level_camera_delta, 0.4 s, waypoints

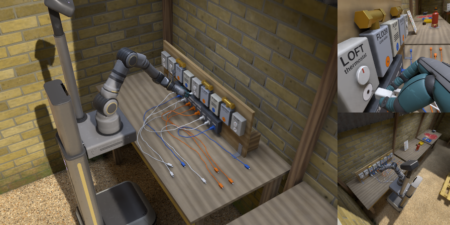R 114 1140 1576, 71 62 35, 44 0 -90, 5, tips 13 24 105, 13 47 106, 6 38 55. Base. Camera 1318, -1 63 78, 100 1 0

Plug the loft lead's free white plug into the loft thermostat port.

R504498501495493509495t500506499i501494498m500500500 B500500500
